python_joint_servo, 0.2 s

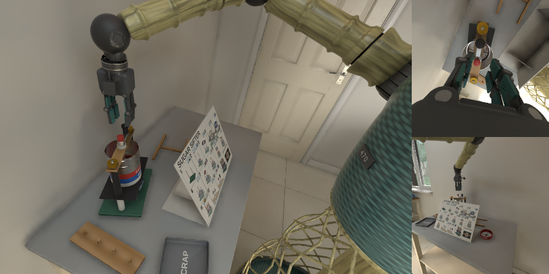R joints 110 24 61 87 -70 -71 -45, 829 -49 353, 0 1 -100, -98 -18 -1, 36. Torso joints 794. Base. Camera 488 408 720, 12 -78 -61, -96 -26 14
arm.servo_j([1.911, 0.420, 1.062, 1.515, -1.222, -1.235, -0.791])
arm.gripper.move(0.036)
torso.move(0.794)
base.move(0.000, 0.000, 0.000)

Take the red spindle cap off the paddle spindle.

arm.servo_j([1.889, 0.401, 1.057, 1.498, -1.231, -1.218, -0.838])
